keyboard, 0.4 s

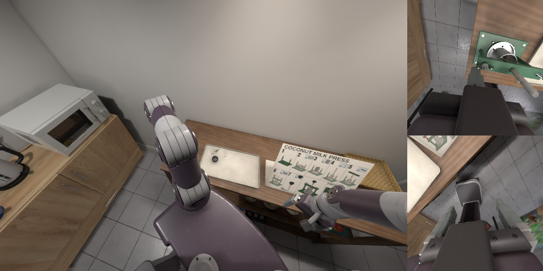R 374 607 81, 0 100 0, 68 0 -73, 94. L -234 722 518, 1 100 -1, 96 -1 -27, 0. Base. Head 47 52. Camera 872, 0 79 61, 100 0 0

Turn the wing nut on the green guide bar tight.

L> d17 f1 w37
